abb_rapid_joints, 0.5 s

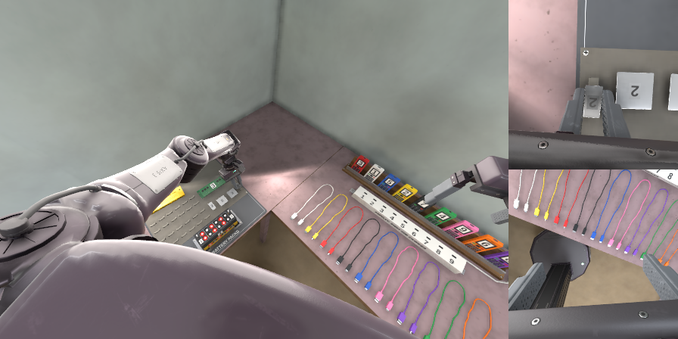R joints -19 129 25 117 -73 33 137, 418 -325 1256, 0 0 -100, 0 -100 0, 110. L joints 61 14 -123 18 -50 42 -10, 535 261 820, -15 -28 -95, -86 51 -1, 19. Torso joints 908. Base. Head 20 54. Camera 125 24 1609, 54 20 -82, 34 -94 0
T_ROB_R: MoveAbsJ [-18.7,129.2,25.1,116.5,-72.7,33.0,136.9], vmax, fine, tool0;
T_ROB_R: g_MoveTo 110.0;
T_ROB_L: MoveAbsJ [61.5,14.0,-123.1,18.4,-49.9,41.9,-10.1], vmax, fine, tool0;
T_ROB_L: g_MoveTo 18.6;
Set_torso [908.2];
Set_base [0.0,0.0,0.0];
Set_head [20.1,54.4];

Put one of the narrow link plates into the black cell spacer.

T_ROB_R: MoveAbsJ [-18.7,129.2,25.2,116.6,-72.7,33.0,137.0], vmax, fine, tool0;
T_ROB_L: MoveAbsJ [62.9,16.6,-118.3,22.5,-53.4,37.4,-12.9], vmax, fine, tool0;
T_ROB_L: g_MoveTo 11.6;
Set_base [0.1,0.0,0.0];
